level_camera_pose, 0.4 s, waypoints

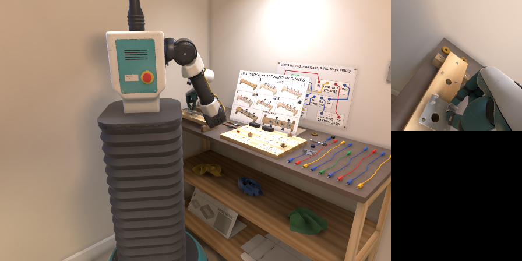R -34 423 1546, -4 100 -3, -65 0 76, 3, tips 15 33 124, 16 58 125, 6 45 63, -10 43 56, -22 42 51. Base. Camera 510, -1 35 94, 100 2 0
R492606637496600497435500576003t500500500i500500500m500500500r500500500l500500500 B500500500

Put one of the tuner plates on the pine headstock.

R491606637496600497436500576000t501510497i502489496m500499500r500499500l501499500
